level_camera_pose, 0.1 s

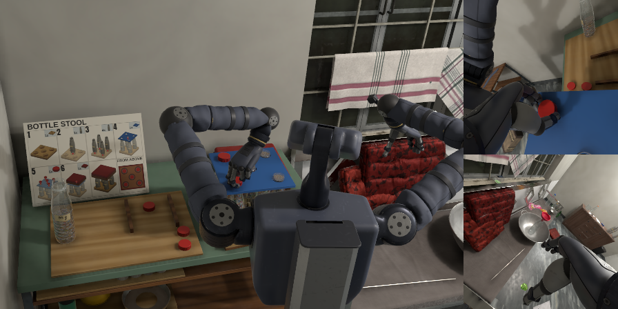R 616 952 1592, 0 100 0, 90 0 43, 96, tips 15 -12 123, 21 106 124, 4 106 125, -12 107 122, -28 104 102. L 73 1007 1446, -1 100 0, 66 0 75, 26, tips 40 -25 122, 20 -70 125, 5 -61 123, -10 -43 56, -22 -41 51. Base. Camera 1255, 3 53 85, 100 -5 0
R654738648500600500590500543096t500500500i500500500m500500500r500500500l500500500 L518752611499600500566500575026t500500500i500500500m500500500r500500500l500500500 B500500500

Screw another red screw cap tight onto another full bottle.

R653738649500600500590500543096 L518755613500600500580500559008t480469491i502518496m500508496r500501500
